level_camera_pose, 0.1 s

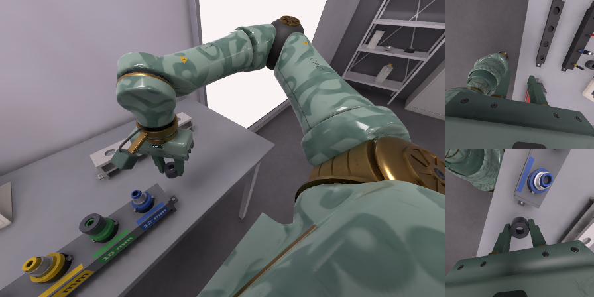R -129 304 224, -8 100 1, -99 -8 13, 35. L -433 257 -217, 0 100 0, -68 0 74, 35. Base. Head -46 46. Camera 1310, 0 72 70, 100 0 0
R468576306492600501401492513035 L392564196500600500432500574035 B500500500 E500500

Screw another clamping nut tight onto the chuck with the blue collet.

R459571298489599502401489513025
